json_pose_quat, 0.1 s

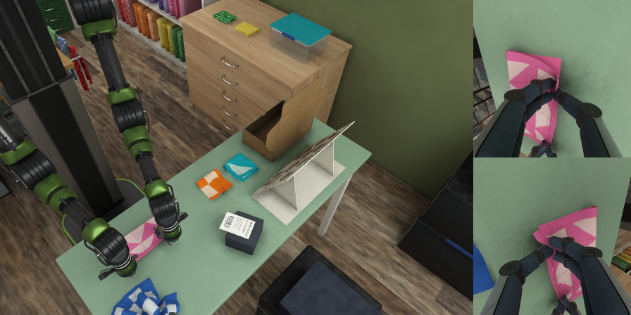R 579 -139 22, -43 11 -90, -90 8 44, 0, tips 0 -5 145, 12 4 146, -12 5 146. L 584 19 23, -43 -6 -90, 90 -2 -43, 0, tips 0 3 146, 12 -5 148, -12 -6 148. Base. Camera 1181 -232 1204, -44 47 -77, 71 70 2
{"right": {"position": [0.579, -0.139, 0.022], "rotation": [0.125, 0.650, -0.725, -0.189], "gripper": 0.000, "thumb": [0.000, -0.005, 0.145], "index": [0.012, 0.004, 0.146], "middle": [-0.012, 0.005, 0.146]}, "left": {"position": [0.584, 0.019, 0.023], "rotation": [0.136, -0.690, -0.688, 0.179], "gripper": 0.000, "thumb": [0.000, 0.003, 0.146], "index": [0.012, -0.005, 0.148], "middle": [-0.012, -0.006, 0.148]}, "base": [0.000, 0.000, 0.000]}

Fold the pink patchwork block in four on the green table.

{"right": {"position": [0.579, -0.140, 0.023], "rotation": [0.105, 0.655, -0.728, -0.172], "thumb": [0.000, -0.010, 0.146], "index": [0.012, 0.009, 0.147], "middle": [-0.012, 0.009, 0.147]}, "left": {"position": [0.583, 0.019, 0.023], "rotation": [0.119, -0.695, -0.691, 0.159], "thumb": [0.000, 0.006, 0.145], "index": [0.012, -0.005, 0.146], "middle": [-0.012, -0.004, 0.146]}}
